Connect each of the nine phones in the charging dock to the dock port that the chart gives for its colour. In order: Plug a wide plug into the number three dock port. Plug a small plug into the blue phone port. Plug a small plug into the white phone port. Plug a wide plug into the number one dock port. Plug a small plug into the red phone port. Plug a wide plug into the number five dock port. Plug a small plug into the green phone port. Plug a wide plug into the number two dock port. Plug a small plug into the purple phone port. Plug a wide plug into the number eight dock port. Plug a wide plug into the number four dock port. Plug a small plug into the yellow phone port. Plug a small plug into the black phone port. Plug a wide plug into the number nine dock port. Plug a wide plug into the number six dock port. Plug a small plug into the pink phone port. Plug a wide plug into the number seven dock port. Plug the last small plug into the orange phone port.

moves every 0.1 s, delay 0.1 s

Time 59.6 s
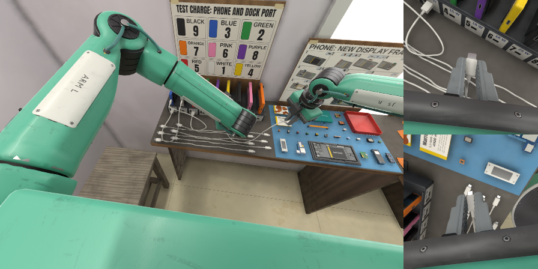C553 R587627361491598518538520410011e648547281 L520633373487571569598501518015e452540345

R467501507517481521500 L484515525500520499500
R468501508518483520500 L491522524500512500500
R468501508519486518500 L498527521
R469502509519490517500 L501528517
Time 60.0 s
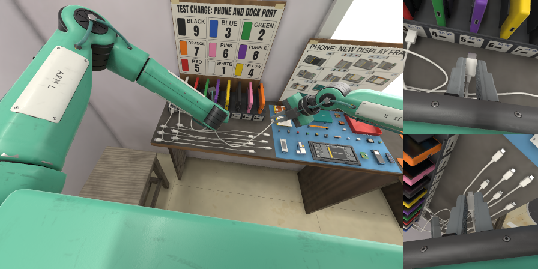C553 R573627364454583532548554431011e652557274 L514640384509571569599501486015e438541346

R467502509519493516500 L501525512
R467501509520497515500e495529502 L499518507500500499500
R467500508520502515500 L499510503
R467500508520506515500 L499504501
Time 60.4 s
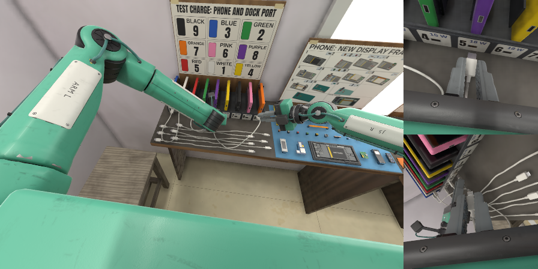C553 R559628369432557547538581456011e651568273 L515651389510571569599501486015e439549346

R467501508520509515500
R467501508520512514500
R467501507520513514500
R472500506518512511500
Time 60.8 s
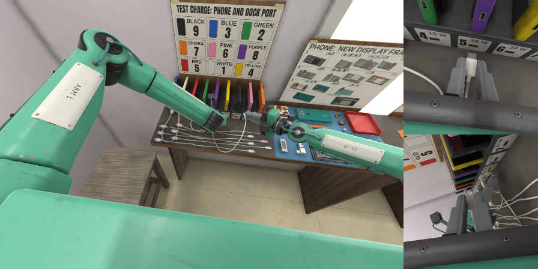C553 R545628373431524568514597480011e647582276 L515652390510571569599500486015e440551347

R481501503513509508500
R489499501508505504500
hold
hold
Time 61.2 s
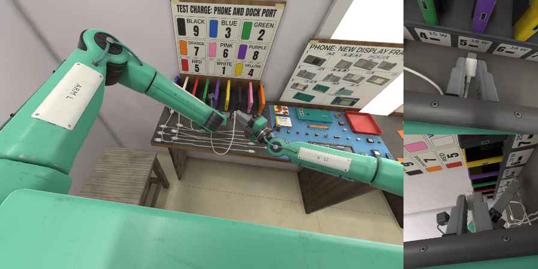C553 R537629375439501579500600499011e640593280 L515652390510571569599500486015e440551346

R499499499500500500500
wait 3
L499499500
L500499503
L500499504e497509501
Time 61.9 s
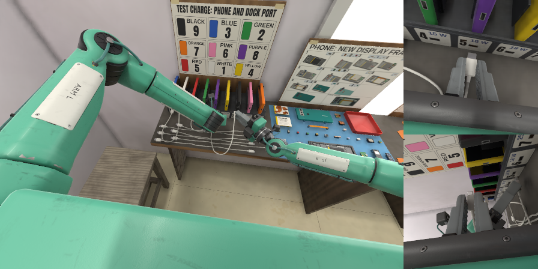C553 R537629375439501579500600499011e640594280 L515652390510571569599500486015e440551346

L500499504e494512501
L499499505e495510501
L499499504
L500497504
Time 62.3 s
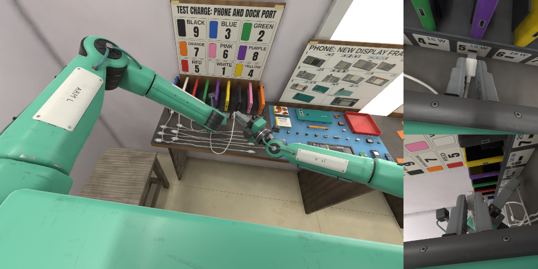C553 R537629375439501579500600499011e640594280 L515653392510571569599500486015e438554347

L500498504
L500498505
L500498507
R499499500 L499498509
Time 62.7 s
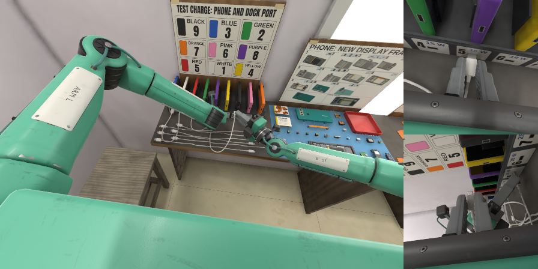C553 R537629375439501579500600499011e640594280 L515652394510572569599500486015e438554347

L499497510
L499497512
L498497514
L498497513
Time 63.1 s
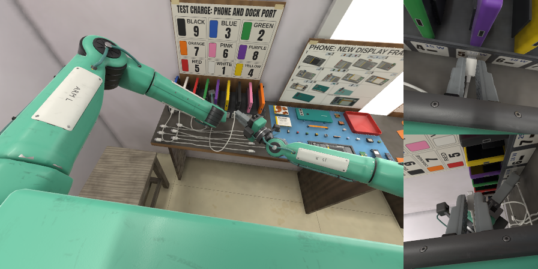C553 R537629376439501579500600499011e640594281 L516652396510573568599500485015e438554347

L498497515
L498497517
L497497519
L499501501500500500500
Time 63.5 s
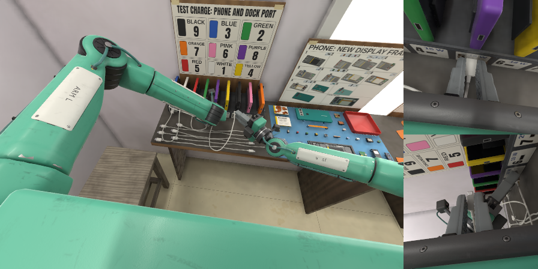C553 R537628376439500579500600500011e640594281 L516652396510574566599500485015e438554348

hold
hold
L499501501
hold
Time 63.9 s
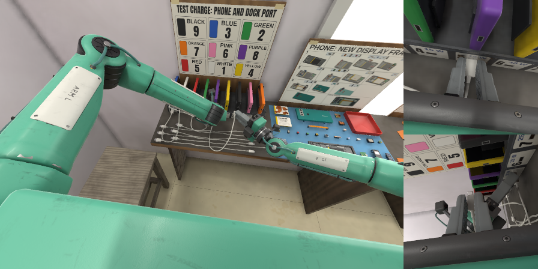C553 R537629376439501579500600499011e640594280 L516652395510574566599500485015e438553347

hold
L499499500
hold
hold
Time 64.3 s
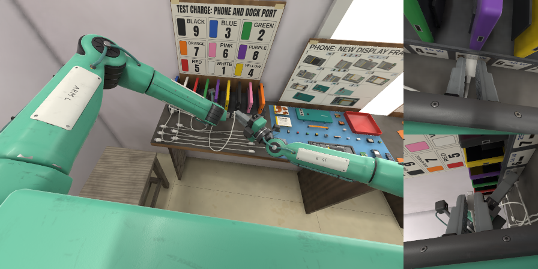C553 R537629375439501579500600499011e640594280 L516652395510574566599500485015e438553347

hold
hold
L499499499
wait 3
L499499499500500500513
L499500499
L499501500
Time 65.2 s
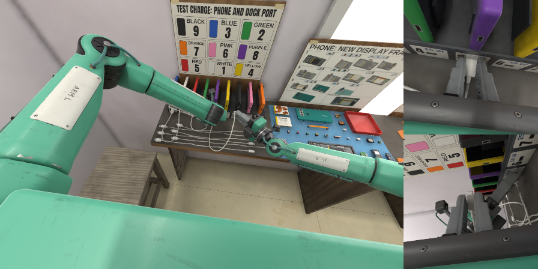C553 R537629375439501579500600499011e640594280 L516652395510574566599500485025e438553347

hold
L499497498
L498493494
L497485487
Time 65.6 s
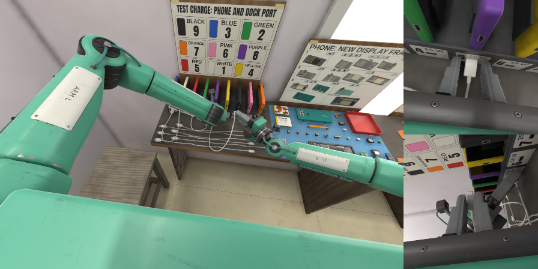C553 R537629375439501579500600499011e640594280 L516652395510574566599500485028e438553346

L496474478
L493465473500499500500
L488460471500496500500
L482460474501490500500
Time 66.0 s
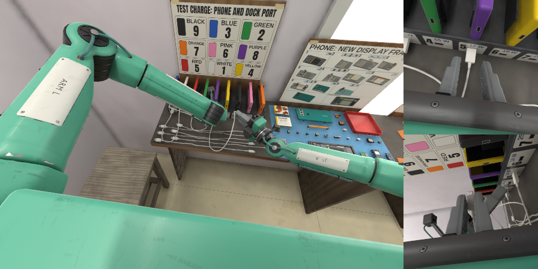C553 R537629375439501579500600499011e640594280 L514642387510574566599500486028e434546346

L470466484501482500500
L461473493501475500500
L453477499501469501500e491488497
L450479501501466501500e492490497
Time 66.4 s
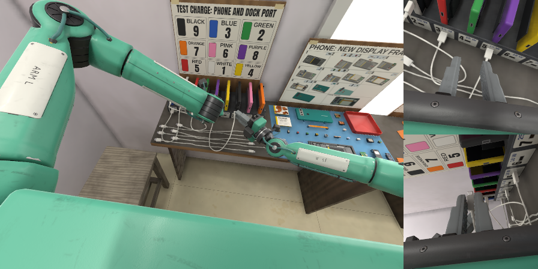C553 R537629375439501579500600499011e640594280 L502627380494573568600500510028e428537345

L449479503502465501500
L451481503502466501500
L459483502501472500500
L468487501501479500500
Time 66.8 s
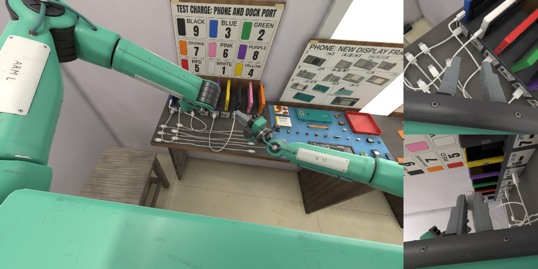C553 R537629375439501579500600499011e640594280 L481619381461572558582500557028e422533343

R497499499 L481493500501487501500
R492499501 L491496500500494501500
R480500505 L498498499500498500500
R467501509 L499499499
